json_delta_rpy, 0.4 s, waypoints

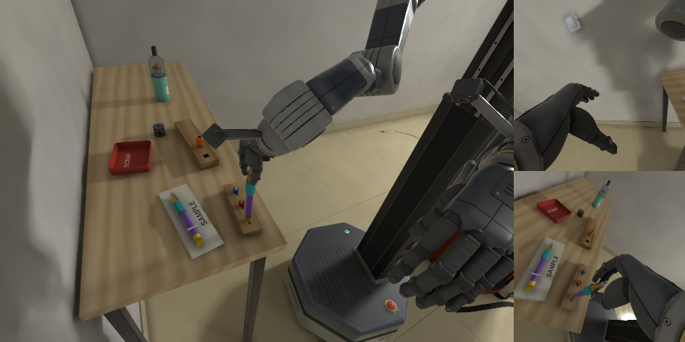R 514 62 955, 0 -3 -100, 3 -100 3, 15, tips 15 31 124, 25 61 125, 6 62 125, -10 43 56, -22 42 51. L 378 331 1043, 34 -7 -94, -78 -58 -24, 96, tips 15 12 123, 21 -106 124, 4 -106 125, -13 -107 122, -28 -104 102. Base. Camera 629 454 1323, -23 -71 -66, -97 25 7

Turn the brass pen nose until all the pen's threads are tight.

{"right": {"position": {"x": -1.2, "y": 0.9, "z": 1.5}, "rotation": {"roll": 0.0, "pitch": 0.2, "yaw": 20.4}, "grip": 0.25, "thumb": {"thumb_x": 0.1, "thumb_y": -4.1, "thumb_z": 0.0}, "index": {"index_x": -1.0, "index_y": 5.8, "index_z": 0.0}, "middle": {"middle_x": 0.0, "middle_y": 4.8, "middle_z": 0.0}, "ring": {"ring_x": 0.1, "ring_y": -2.5, "ring_z": 8.0}, "little": {"little_x": 1.0, "little_y": -2.1, "little_z": 6.6}}, "left": {"position": {"x": -0.6, "y": 0.0, "z": 0.2}, "rotation": {"roll": 0.1, "pitch": -0.1, "yaw": 0.0}}, "base": {"forward": 0.0, "left": -0.3, "turn_left": 0.0}}
